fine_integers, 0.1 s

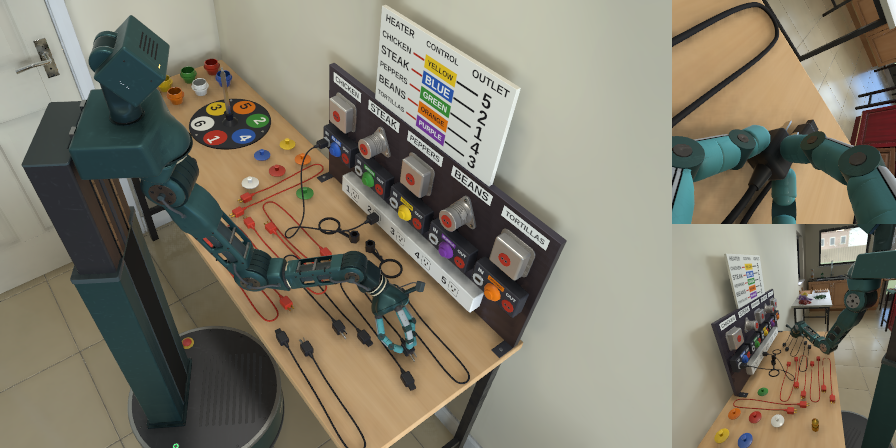R 618 -220 49, 35 -77 -53, -68 -60 42, 17, tips 0 -21 152, 5 3 151, -20 12 152. Base. Camera 362 -954 1308, 6 68 -73, 100 -8 1
61838,-22031,4925,21490,-6915,8390,1659,0,-2053,15232,542,313,15058,-1992,1150,15192,0,0,0

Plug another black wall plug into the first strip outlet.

61851,-21874,4990,21508,-6871,8411,118,0,-802,14681,-587,-325,14329,-441,250,14441,0,0,0
